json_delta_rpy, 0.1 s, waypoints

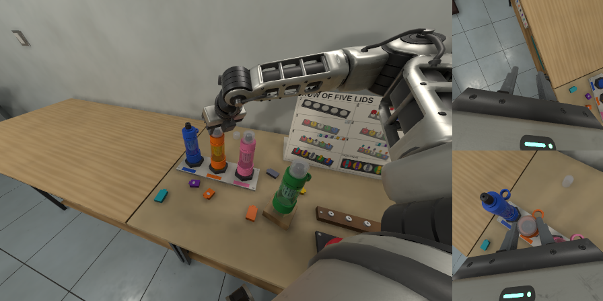R 510 -221 997, 58 -2 -82, -3 -100 0, 37. L 460 358 1111, 49 8 -87, 17 -98 0, 39. Base. Head -29 40. Camera 115 -41 1268, 67 -37 -64, -48 -88 0

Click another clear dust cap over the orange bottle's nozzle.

{"right": {"position": {"x": -0.8, "y": 0.3, "z": -0.1}, "rotation": {"roll": -0.1, "pitch": 0.4, "yaw": -0.1}, "grip": 0.50}, "left": {"position": {"x": -0.2, "y": -0.4, "z": -0.2}}, "head": {"pan": 0.2, "tilt": 0.0}}
